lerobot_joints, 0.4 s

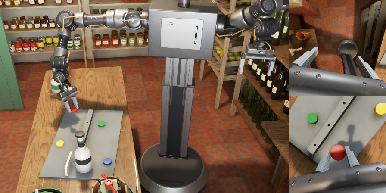R joints 21 90 -72 94 -27 14 38, 291 -593 98, 19 28 -94, 83 -56 -1, 42. L joints -31 137 47 120 -72 36 156, 430 343 504, 0 0 -100, 0 -100 0, 110. Torso joints 888. Base. Camera 1719 36 1187, -82 -12 -55, -15 99 1
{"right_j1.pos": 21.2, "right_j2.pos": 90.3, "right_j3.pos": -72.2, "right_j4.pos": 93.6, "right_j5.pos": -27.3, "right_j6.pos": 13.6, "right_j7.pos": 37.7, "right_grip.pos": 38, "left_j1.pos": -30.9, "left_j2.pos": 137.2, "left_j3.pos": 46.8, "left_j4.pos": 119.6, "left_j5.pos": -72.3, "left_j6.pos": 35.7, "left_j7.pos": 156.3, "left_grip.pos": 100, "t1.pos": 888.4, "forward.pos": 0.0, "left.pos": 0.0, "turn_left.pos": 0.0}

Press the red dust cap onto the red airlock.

{"right_j1.pos": 16.6, "right_j2.pos": 98.8, "right_j3.pos": -80.1, "right_j4.pos": 100.3, "right_j5.pos": -10.4, "right_j6.pos": 11.0, "right_j7.pos": 55.6, "right_grip.pos": 26, "left_j1.pos": -30.9, "left_j2.pos": 137.2, "left_j3.pos": 46.8, "left_j4.pos": 119.5, "left_j5.pos": -72.3, "left_j6.pos": 35.7, "left_j7.pos": 156.2, "left_grip.pos": 100, "t1.pos": 888.4, "forward.pos": -0.1, "left.pos": 0.0, "turn_left.pos": 0.0}
